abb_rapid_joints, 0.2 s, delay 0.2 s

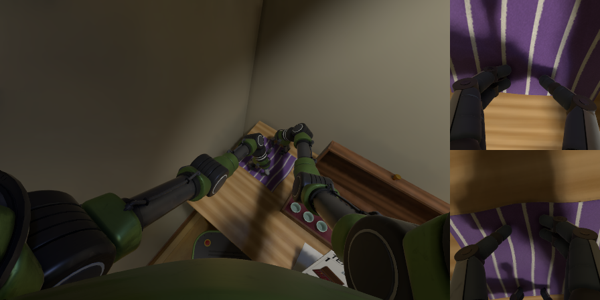R joints 12 28 47 40 -60 102, 644 -279 17, 0 -1 -100, -64 -77 0, 40, tips 0 -28 145, 12 29 146, -12 29 147. L joints -35 40 26 41 -74 70, 499 -158 17, 1 1 -100, -64 -77 -1, 41, tips 0 30 145, 12 -28 146, -12 -29 146. Torso joints 741. Base. Head 3 60. Camera 100 2 930, 49 3 -87, 5 -100 0
T_ROB_R: MoveAbsJ [12.1,27.8,46.8,40.4,-60.3,101.7], vmax, fine, tool0;
T_ROB_R: g_MoveTo 40.1;
T_ROB_R: Set_thumb [0.0,-28.4,145.0];
T_ROB_R: Set_index [11.5,28.8,146.5];
T_ROB_R: Set_middle [-11.5,28.8,146.6];
T_ROB_L: MoveAbsJ [-35.2,39.5,26.0,41.2,-74.0,70.4], vmax, fine, tool0;
T_ROB_L: g_MoveTo 41.2;
T_ROB_L: Set_thumb [0.0,29.8,144.9];
T_ROB_L: Set_index [11.5,-28.5,146.5];
T_ROB_L: Set_middle [-11.5,-28.6,146.4];
Set_torso [740.9];
Set_base [0.0,0.0,0.0];
Set_head [2.9,60.2];

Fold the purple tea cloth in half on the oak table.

T_ROB_R: MoveAbsJ [12.2,27.9,46.3,40.9,-60.1,101.2], vmax, fine, tool0;
T_ROB_R: g_MoveTo 28.0;
T_ROB_R: Set_thumb [0.0,-23.2,145.1];
T_ROB_R: Set_index [11.5,22.5,146.4];
T_ROB_R: Set_middle [-11.5,22.5,146.5];
T_ROB_L: MoveAbsJ [-35.1,39.7,25.2,41.6,-73.8,69.9], vmax, fine, tool0;
T_ROB_L: g_MoveTo 30.0;
T_ROB_L: Set_thumb [0.0,24.5,144.9];
T_ROB_L: Set_index [11.5,-22.1,146.4];
T_ROB_L: Set_middle [-11.5,-22.5,146.3];
Set_base [0.0,0.1,0.0];
Set_head [3.0,60.2];
